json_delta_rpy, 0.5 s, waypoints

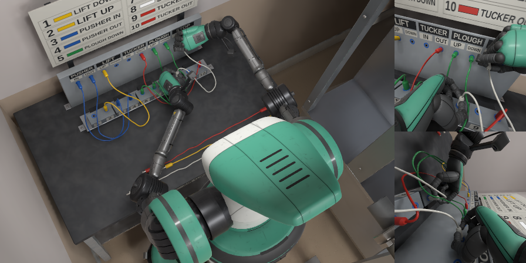R 667 -170 145, 68 29 -68, -25 96 16, 1, tips 23 34 108, 19 56 108, 7 45 62, -10 43 56, -22 42 51. L 593 -127 66, 40 -63 -66, -87 -49 -5, 2, tips 19 -34 107, 19 -57 109, 6 -45 63, -10 -44 55, -23 -42 51. Base. Camera -141 326 1492, 31 -26 -91, -51 -86 7

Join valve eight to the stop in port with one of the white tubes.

{"right": {"position": {"x": 5.4, "y": -1.5, "z": 5.1}, "rotation": {"roll": 0.0, "pitch": -5.2, "yaw": -0.7}, "grip": 0.00, "thumb": {"thumb_x": -1.2, "thumb_y": 24.8, "thumb_z": -18.0}, "index": {"index_x": 5.6, "index_y": -21.1, "index_z": -15.9}, "middle": {"middle_x": 0.0, "middle_y": 0.0, "middle_z": 0.1}, "ring": {"ring_x": -0.5, "ring_y": -0.4, "ring_z": -0.7}, "little": {"little_x": 0.5, "little_y": 0.0, "little_z": 0.1}}, "left": {"position": {"x": 0.4, "y": 0.1, "z": -2.3}, "rotation": {"roll": 0.0, "pitch": 0.1, "yaw": 0.0}, "grip": 0.00, "thumb": {"thumb_x": 1.8, "thumb_y": -26.0, "thumb_z": -18.2}, "index": {"index_x": 4.9, "index_y": 23.0, "index_z": -18.1}, "ring": {"ring_x": -0.3, "ring_y": 0.5, "ring_z": 0.6}, "little": {"little_x": 0.4, "little_y": 0.1, "little_z": 0.2}}, "base": {"forward": 0.0, "left": -0.1, "turn_left": 0.0}}
